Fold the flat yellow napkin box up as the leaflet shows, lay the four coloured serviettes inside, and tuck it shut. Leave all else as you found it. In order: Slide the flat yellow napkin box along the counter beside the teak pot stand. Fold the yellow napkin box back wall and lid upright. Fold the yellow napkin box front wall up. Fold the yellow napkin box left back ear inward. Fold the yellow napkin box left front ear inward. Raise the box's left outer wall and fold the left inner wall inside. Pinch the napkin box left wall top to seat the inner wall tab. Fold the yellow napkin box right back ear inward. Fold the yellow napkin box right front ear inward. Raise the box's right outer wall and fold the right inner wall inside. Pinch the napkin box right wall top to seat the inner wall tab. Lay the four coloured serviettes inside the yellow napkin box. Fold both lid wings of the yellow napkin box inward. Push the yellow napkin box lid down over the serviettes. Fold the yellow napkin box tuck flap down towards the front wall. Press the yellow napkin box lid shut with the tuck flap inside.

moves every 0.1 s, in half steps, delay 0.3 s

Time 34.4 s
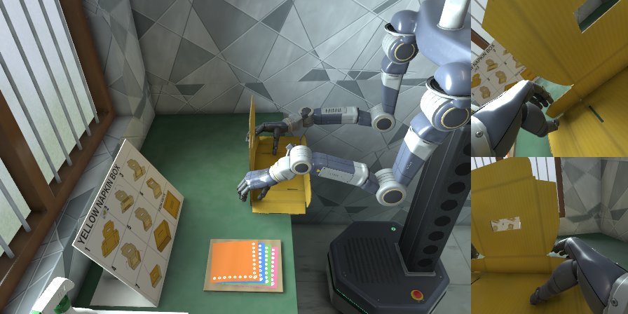C538 R512723549451553431415454525096t520487623i521598626m504607625r488606622l474596606e635709568 L503722478479598504596521483034t515478624i521429625m504428625r488428622l472426609e611706464

L543500522500514500500
Rt474494493i501500500l500500499 L538500531502514504500
Rt475494494l500501499 L531504539506514513500i499501500
Rt474494493 L522506542509514521500
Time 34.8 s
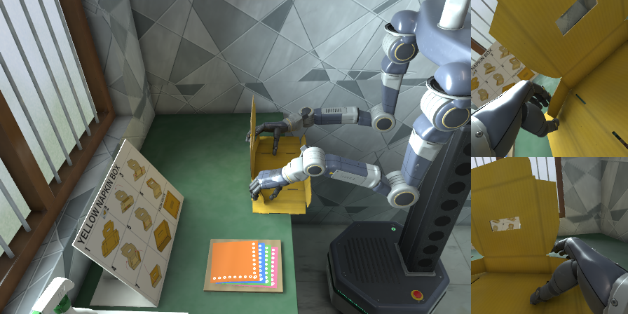C538 R512723549451553431415454525096t520488623i521597626m504607625r488606622l474596606e635709568 L514722479479598505594522475035t515478624i521428625m504428625r488428622l472426609e620708464

Rt472494493 L514506545508514526500i500502500
Rl499499501 L506508545509514524500
Ri501498501 L498510543510514522500
L490508538510512522500
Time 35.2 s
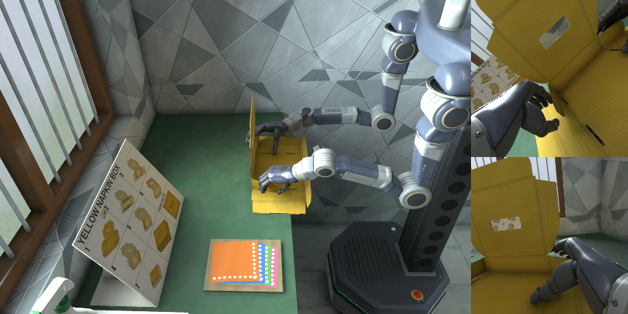C538 R512723549451553431415454525096t520488623i521598626m504607625r488606622l474596605e635709568 L520722488469594512588534466035t515478624i520428625m504428625r488428622l472426609e631709464

Rl500498501 L481506533509510517500i500499501
L479506529506510513500
Rt472495493l500499500 L480504523
Ri501498500 L481502517502504501500i500499500
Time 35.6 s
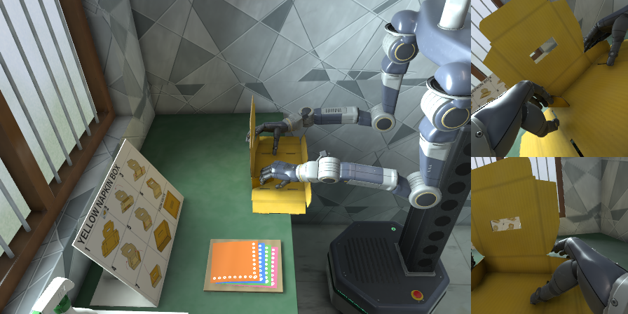C538 R512723549451553431415454525096t520488623i521599626m504607625r488606622l473596606e635709568 L518724497455586523577550461034t515478624i521430625m504428625r488428622l472426609e634709463

Rt471496492i501499500 L487500511
Rt470496492 L493500505i500500499
L496502502
Rt471495492l501500500
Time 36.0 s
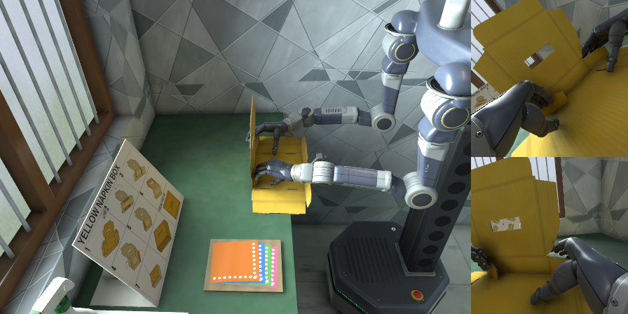C538 R512722549451553431415454525096t519488623i521598626m504607625r488606622l473595606e635709568 L514724502453584527573554459034t515478624i521429626m504429625r488428622l472426609e630709463

Rt474495493i501498501
Ri501497501l500499500
Rt475494493i501498500l500499501 L500500500
Rt473495493l500499501
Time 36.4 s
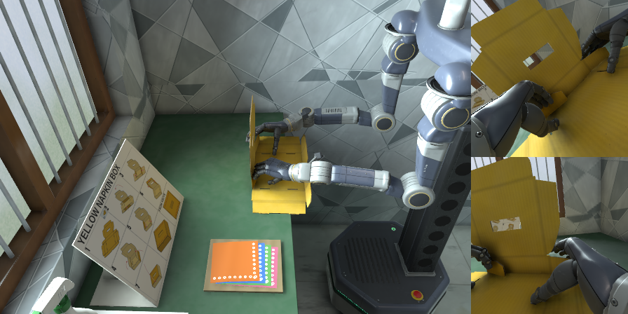C538 R512723549451553431415454525096t520488623i520599626m504607625r488606622l474595606e635709568 L513724503453584527573554459034t515478624i521429625m504429625r488428622l472426609e630709463

Rt474495493i502499500
Rt473495493 L510500487498496496500
Rt475494494 L531496462494490490500
Rt476494494i501498501l499500500 L531492437489482475500
Rt477494494 L511488416481476457500
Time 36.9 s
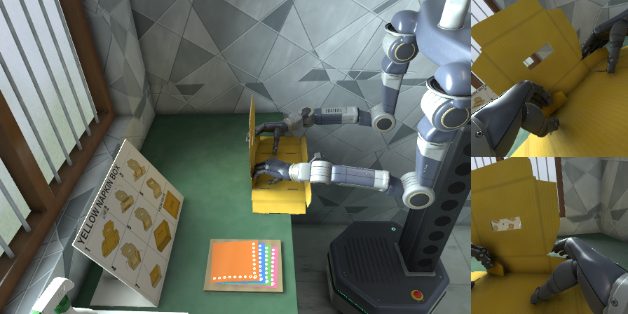C538 R512723549451553431415454525096t520488623i521598626m504607625r488606622l474595606e635709568 L514724502453585526574553459034t515478624i521429625m504429625r488428622l472426609e631709463

Rt476494494i501497501l499501499 L501476418482476455500
Rt475493493 L512464447487482470500
Rt475494493 L531458474492490482500
Rt476494494i501498500 L546458485495494488500
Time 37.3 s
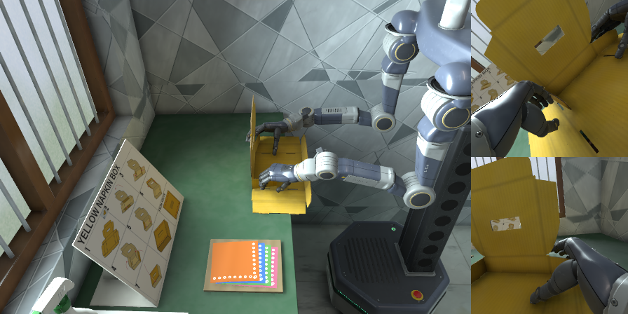C538 R512723549451553431415454525096t520488623i521598626m504607625r488606622l474595606e635709568 L519721485474596510590528468034t515478624i521429625m504428625r488428622l472426609e626709464

Rt478494494i501499500 L560468488498496492500
Rt479493494i501498500l500499501 L572486491499496495500
Rt479493494i501497501l500498501 L581498491499496495500
Rt480493494 L585500493499496495500
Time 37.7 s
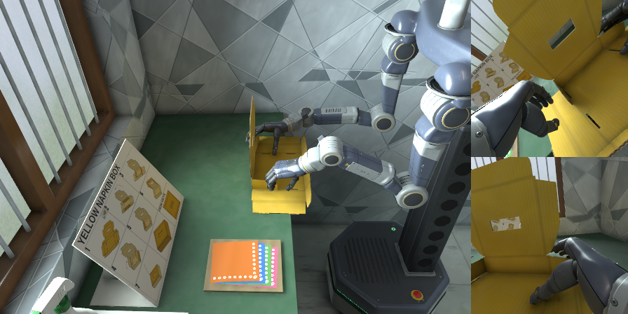C538 R512723549451553431415454525096t521488623i521597626m504607625r488606622l474596605e635709568 L529713480483598505594517472034t515478624i521429625m504428625r488428622l472426609e626709464

Ri500497501 L575506495
Rt482493495i500498501 L559520497
Rt480493495i501499500 L535534499
Rt481493495i501500500 L511544502
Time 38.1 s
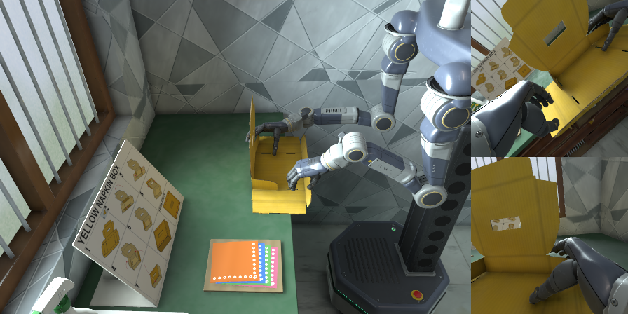C538 R512723549451553431415454525096t522488623i521597627m504607625r488606622l474595606e635709568 L549714479486599504596515475034t515478624i521429625m504428625r488428622l472426609e643708464

Rt482492495i501501499 L493546500
Rt483492495l500499501 L484540500
Rt484492495 L473524498
Rt485492495i501498501 L459502495
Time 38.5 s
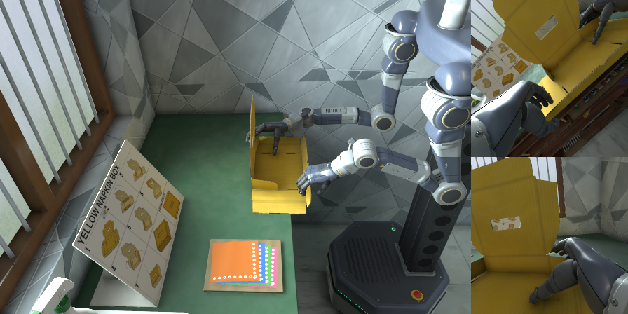C538 R512723549451553431415454525096t522488623i521598626m504607625r488606622l474595606e635709568 L551722479486599504596514475034t515478624i521429625m504428625r488428622l472426609e653706464

Rt485491495l500499500 L448486498500504500500
Rt486491495i501497501 L444482509500510500500
Rt486491495i501499500l500500499 L444482525500512500500
Rt487491495i501500500l500501500 L449484540500512500500
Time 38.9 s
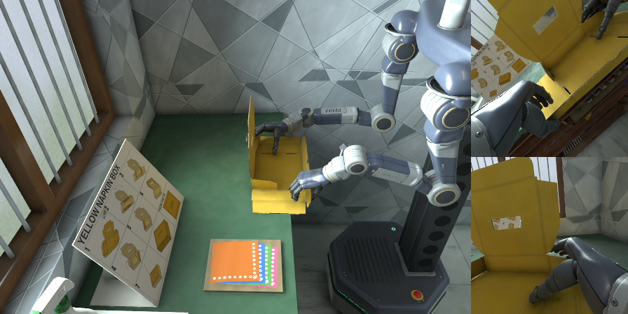C538 R512723549451554431415453524096t523488623i521598626m504607625r488606622l474594606e635709568 L543723478486599504595514474035t515478624i521429625m504428625r488428622l472426609e644708464

Rt488491495i501500500 L460488549500512500500
Rl499500500 L475492552500512500500t500498500
L488494553500510500500
L500496553499510502500t500498500
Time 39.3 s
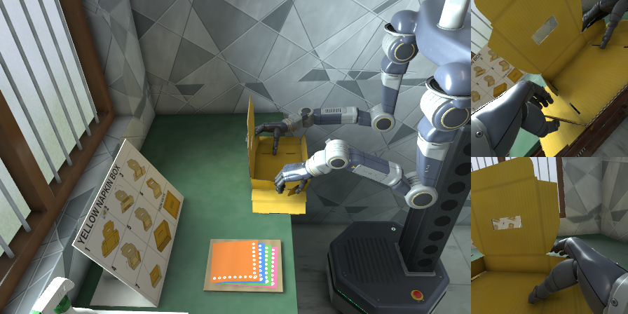C538 R512723549451554431415453524096t524488623i521598626m504607625r488606622l475596606e635709568 L532720486487599505593514465035t515479624i521429625m504428625r488428622l472426609e629709464

Rl499500500 L508500551501510503500
Ri500498501 L514502547502510501500
L522506542501508498500
Ri500499500l500499501 L527506534500508500500
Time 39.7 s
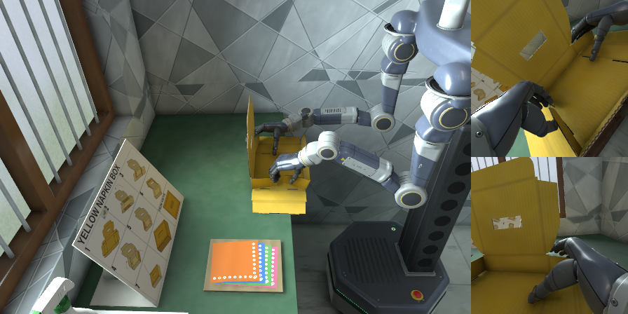C538 R512723549451554431415453524096t525488623i521598626m504607625r488606622l474595606e635709568 L531719498487599506589514457034t514478624i521429625m504428625r488428622l472426609e625709464

L528506528500508500500t501499500
Rt487490495i500501499l500498501 L525506521
L518506513
Ri501500500 L513504505t501500500
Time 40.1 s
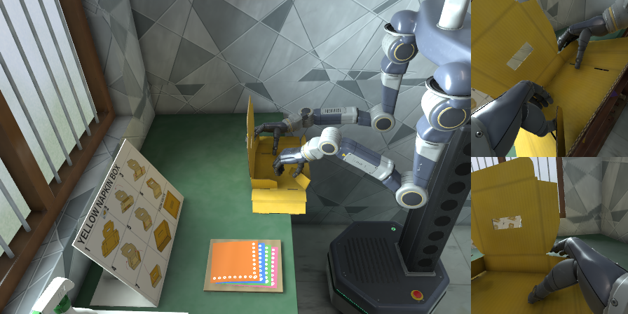C538 R512723549451554432415453524096t525488623i521598626m504607625r488606622l474596606e635709568 L537721507488599507586514451033t515477624i521429625m504428625r488428622l472426609e627709464

Ri501499501l499500500 L508502502
Ri501498501 Lt501501500
Ri501499500
Ri501500500
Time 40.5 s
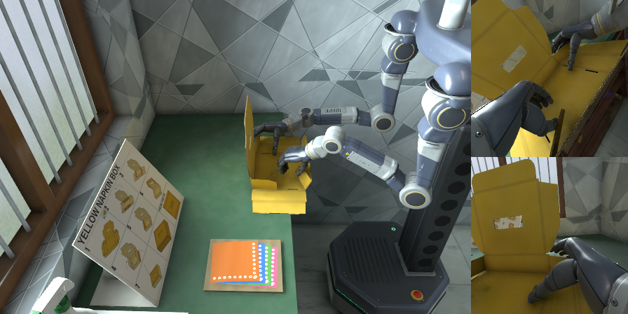C538 R512723549451554432415453524096t525488623i520599626m504607625r488606622l474595606e635709568 L539721508488599507586514451033t515476624i521429625m504428625r488428622l472426609e630709463

Rt487490495
Rt487489495 Lt500501500
L498498496
R508516491504498505500 L480492475500496500500
R508516491503500506500 L463486449500490500500
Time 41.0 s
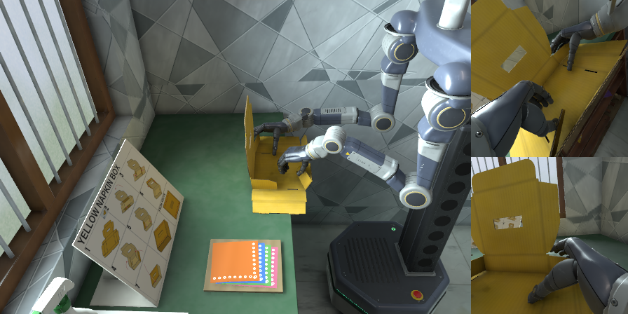C538 R512723549451554432415453524096t525488623i521600626m504607625r488606622l474595606e635709568 L539721508488599507586514451034t515477624i521429625m504428625r488428622l472426609e630709463

R507514492502500508500t487489495 L467490417500484500500
R507514492504498509500t485490495i501500500 L483496398501484503500
Rt487490495 L503496414506496513500
R506514490503500506500 L519492444512510523500
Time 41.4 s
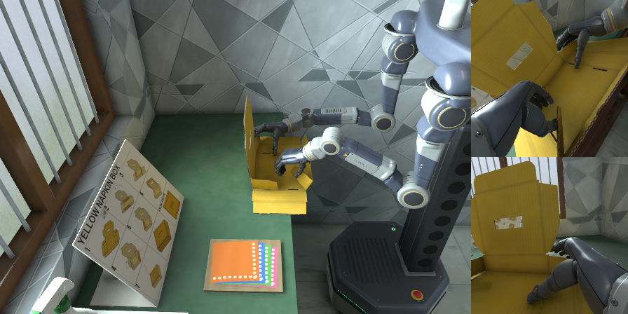C538 R512723550450553432416451524096t526486623i521599626m504607625r488606622l473595606e635709568 L533719500488599506589514456034t515478624i521429625m504428625r488428622l472426609e627709464

R506514490505500507500t486490495l501500500 L524492458514518529500
R507514492505500507500 L526492459515518530500
R506514494505500507500 L528500447516508532500
R504512493504500509500t484491496l500502499 L532508436516500532500
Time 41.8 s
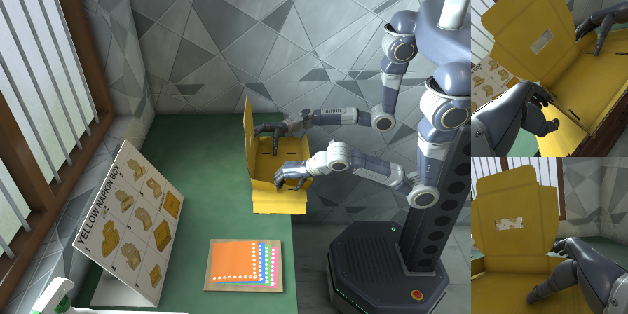C538 R512723549448551431417449524096t527485622i521599626m504607625r488606622l473595606e636709568 L535718483474595514584530455035t515478624i521429625m504428625r488428622l472426609e639709464

Rt484492496l500503499 L533516431517496531500
Ri502501500l498507497 L530522432515492530500
Rt483493496l498507497 L527530437515490530500
R504514493 L527538444517492531500
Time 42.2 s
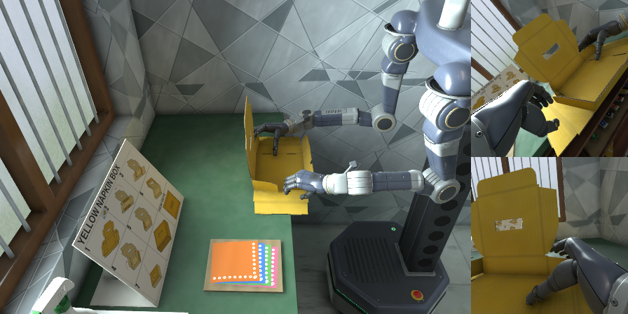C538 R512723549447550431419447524096t527485622i520599626m504607625r488606622l474596605e636709568 L540718472455586525575551458035t515478624i521429625m504428625r488428622l472426609e653706469

Rt482493496i502500500 L527560453518492533500e498500524
Rt481493496 L524576463516492537500
L514570480512494528500
Rt480493496 L504556498505498515500
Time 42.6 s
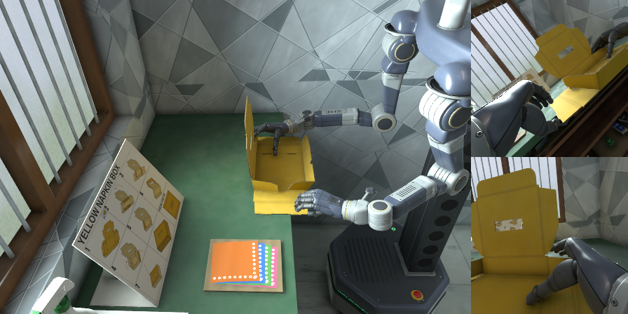C538 R512723549447550431419447525096t527486622i521601626m504607625r488606622l472604602e636709568 L546726459435569531563572470035t515478624i521429625m504428625r488428622l472426609e656704474

L500542507501502505500
Rt479494496 L500530512499504502500
L501514519500508500500
Rt478494496 L501502526500510500500
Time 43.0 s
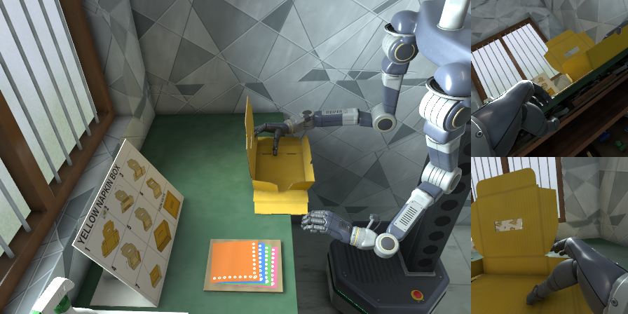C538 R512723549447550431419447525096t527486622i521601626m504607625r488606622l472604602e636709568 L548739456423555533550584478035t515478624i521429625m504428625r488428622l472426609e652706474

L500498528501510498500
Rt478495496 L499496525501512498500
Rt477495496 L499488518500510500500
L498482511500508500500
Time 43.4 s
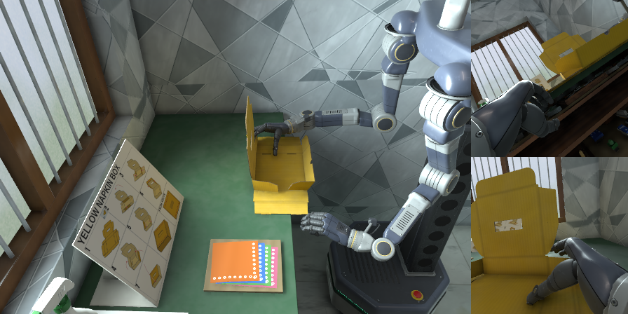C538 R513723549447550431419448525096t526486622i521601626m504607625r488606622l472604602e636709568 L548742460425554538548584475034t515478624i521429625m504428625r488428622l472426609e651706474

L499486509
Rt477495496 Li501499501
Rt477496496 Li501498501
Lm501500500
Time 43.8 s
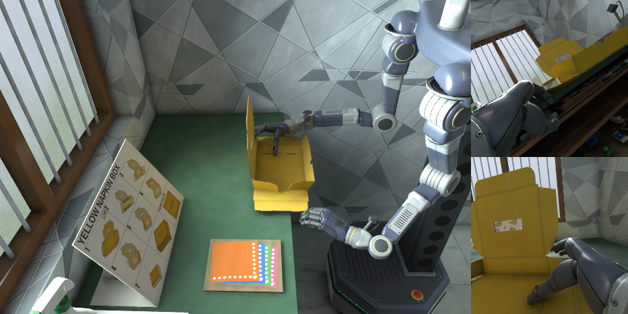C538 R513722549447550431418448525096t525486623i520601626m504607625r488606622l472604602e636709568 L548739463427554543547584473034t515478624i521430625m503429625r488428622l472426609e651706473

L500498504i500499500
Rl500499501 L498482508497504501500m502500500
R501516494508498507500 L494460510497508501500
Ri503500500l500499500 L487442515497512498500
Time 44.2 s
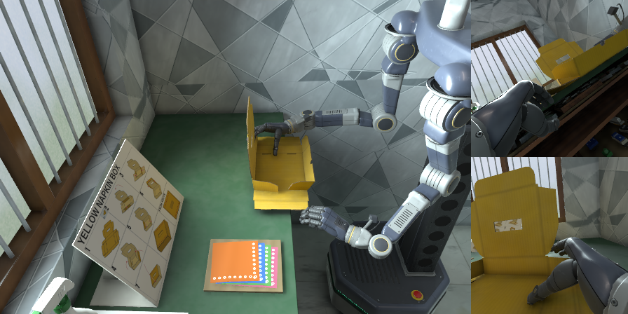C538 R513722549447550431418448525096t525486623i520601626m504607625r488606622l472604602e636709568 L548739463428554543547584474035t515478624i522428626m503429625r488428622l472426609e651706473

Rt477496496 L477432519496514495500
Rt477496496 L467434525496518495500i499498500m499500500
Rl499501499 L459442532498522496500
Rt477497496l498502499 L453446542498530496500
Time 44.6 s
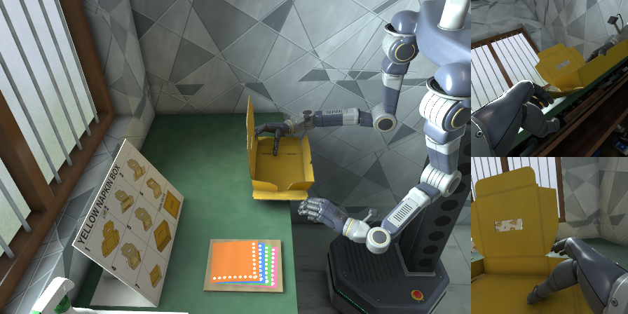C538 R513722549447550431419447525096t526486623i520601626m504607625r488606622l473603603e636709568 L546727466432556548545583468034t515478624i521430626m505429625r488428622l472426609e651706472

Ri503500500 L451450553498538496500
Rl498503499 L455462562498544499500i501498500
Rt478497497i503499500 L459474567498548499500i501497500
L466488563495550497500
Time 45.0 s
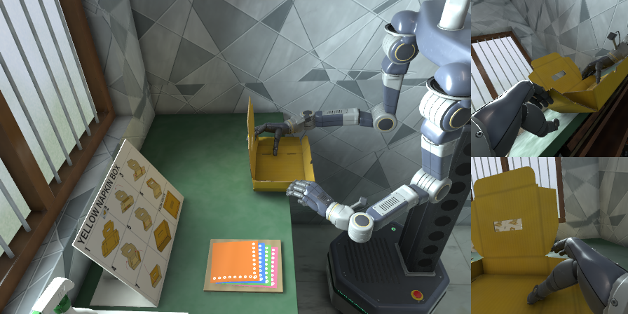C538 R513722549447550432419447525096t525487622i521600626m504607625r488606622l472604603e637709568 L536715476446558561539581457034t515478624i520430625m504429625r488428622l472426609e638709467

Rt478497497i503498501 L472498553489546496500
Rt479497497i502496502l501499500 L481502537481536493500
Rt480498497i502496501 L489506528476528493500i500495501
Rt480498497i502498500l501499501 L491508525474524492500
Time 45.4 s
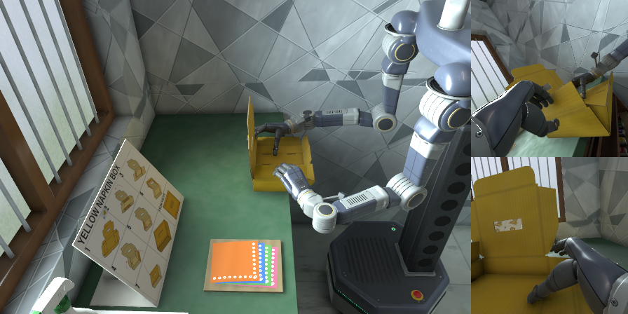C538 R513723549447550431418448525096t526487623i521600626m504607625r488606622l471605601e636709568 L530712490472562573522578442034t515478624i521430625m504429625r488428622l472426609e617708461

Rt480498497 L491508523472522493500
Ri503504499 L492510521464522495500i500495501
Ri503506498 L494514518458522497500
Rt482498498i503507498 L495516513456518496500t499499500
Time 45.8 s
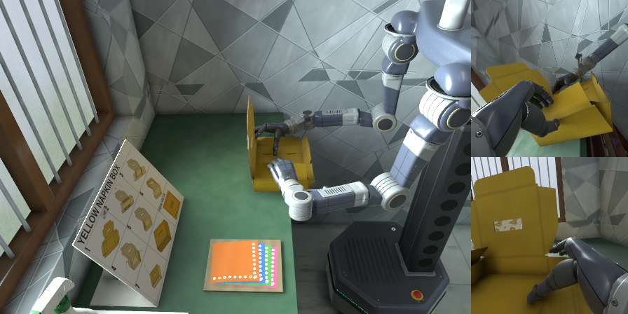C538 R513723549447550431419448525096t526487622i521596627m504607625r488606622l472605602e636709568 L528713494490576564512565425035t515478624i521429625m504429625r488428622l472426609e604704459

Rt483498498i503508498 L497516512455512497500t499498500
Rt484498498i503508497l499499501 L498516511456506500500i500501500
Rt485497498i503508497 L499516509456502500500i500503500
Ri503507498 L500518507457500498500m500500501
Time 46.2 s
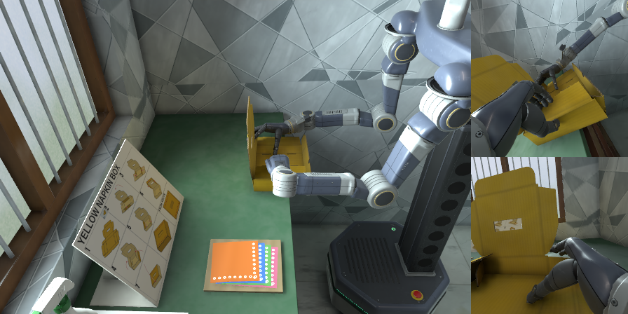C538 R513723549447550431419447525096t527488623i521601626m504607625r488606622l473605602e637709568 L527716496500594533501533406038t515479624i521425626m504429624r488428622l472426609e596699457

Rt486497498 L500520504459498499500t500497500i500503500
Rt487496497 L502524501472498500500
Ri502499500l500498501 Lt500498500i500504500m500499502
Ri501498500 Lt500501500
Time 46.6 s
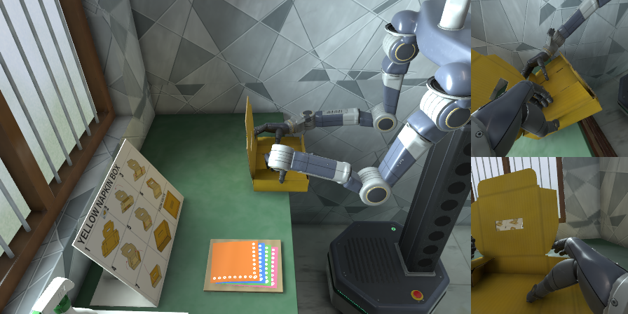C538 R513723549447550432419447524096t528488623i522608623m504607625r488606622l472605602e636709568 L527715497499600508500508400036t515478625i521426625m504429625r488428622l472426609e591697458

Rt485496498i501497501 Li500504500
Ri501497501 L501530494
Ri501497501 Li500504500m499498502
Ri501495502l498500500 L502528492497498498500i500505500m499497502
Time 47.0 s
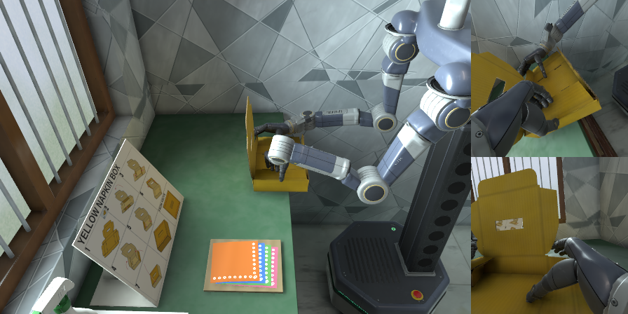C538 R513723549446550432419446524096t528487622i522606624m504607625r488606622l473603603e636709568 L527715497499600505501505400034t515478625i521427625m504430625r488428622l472426609e591697458

Ri501495502l498501500 L505520487513498498500
Rt486496498i501494502 L507512483529498498500i500505500m499496502
L509504484529498498500
Ri501495501l499500500 L509498489521498500500i499500500
L507498492i500498500m501500500
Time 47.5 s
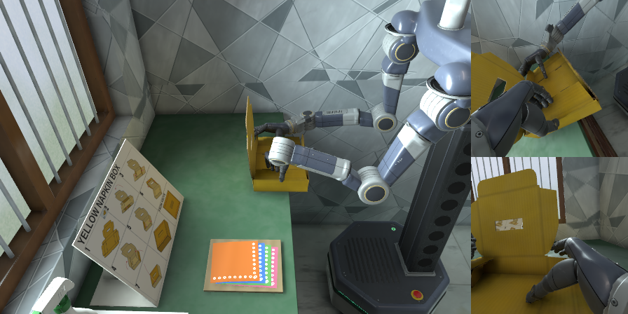C538 R513723549446550432419446524096t528486622i521603625m504607625r488606622l472604603e636709568 L527716496499599513501513401034t515478625i521430626m503428626r488428622l472426609e594698458

L503500495503500499500i500497500
Ri501495501 Lm501501499
Rl500499500 Lm501502499
Ri500494502l501499500
